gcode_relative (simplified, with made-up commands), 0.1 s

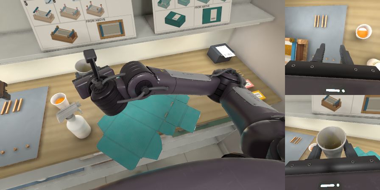R 506 66 316, 88 31 -36, 33 -94 0, 53. L 531 386 258, 43 25 -87, 2 -96 -26, 39. Base. Head -16 54. Camera 126 -20 654, 56 -16 -81, -28 -96 0

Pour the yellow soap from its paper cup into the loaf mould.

T1 G91 G1 X0.0 Y0.0 Z0.0 A0.0 B0.0 C0.0 S51.8
M100 (base) 1.5 -23.2 0.0
